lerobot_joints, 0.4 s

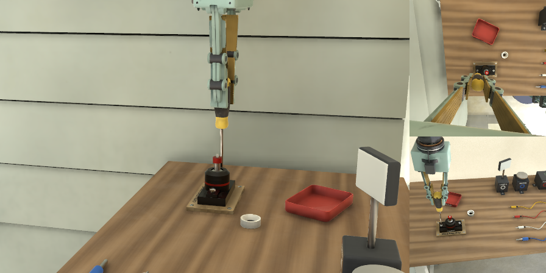R joints 30 41 87 1 52 -112, 774 -428 1056, 0 1 -100, -99 15 0, 30. Torso joints 161. Camera -237 -620 1234, 94 21 -25, 22 -98 0
{"j1.pos": 30.1, "j2.pos": 41.0, "j3.pos": 87.2, "j4.pos": 0.5, "j5.pos": 51.8, "j6.pos": -111.8, "grip.pos": 17, "t1.pos": 160.6}

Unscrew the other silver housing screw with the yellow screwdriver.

{"j1.pos": 29.8, "j2.pos": 40.7, "j3.pos": 87.0, "j4.pos": -0.3, "j5.pos": 52.2, "j6.pos": -83.7, "grip.pos": 12, "t1.pos": 160.7}
